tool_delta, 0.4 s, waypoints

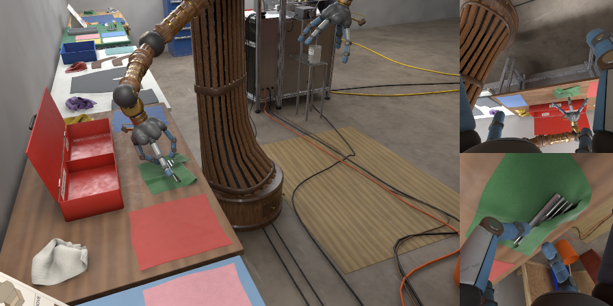R -276 673 1123, 32 94 11, 89 -34 31, 34, tips 0 -27 178, 146 0 158, 0 27 178, -146 0 158. L 374 358 1445, -34 94 -1, 69 25 -68, 195, tips 0 110 179, 146 0 157, 0 -110 179, -146 0 157. Base. Camera 1599, -2 51 86, 100 3 0

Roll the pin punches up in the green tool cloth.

R501503502501500503502t500500500i500500500m500500500r500500500 L499501501t500500500i500500501 B500500500
